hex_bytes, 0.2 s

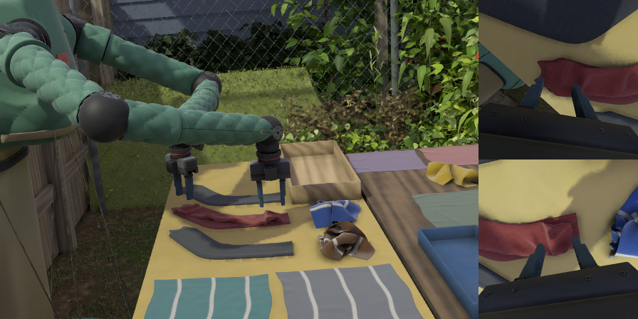R 46 621 1750, 0 100 0, 100 0 2, 50. L -217 623 1888, 0 100 1, 61 1 -79, 50. Base. Camera 679, -2 27 96, 100 8 0

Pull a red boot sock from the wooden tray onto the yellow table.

8107A27BC80580983897588577D7978008008008B7800800800
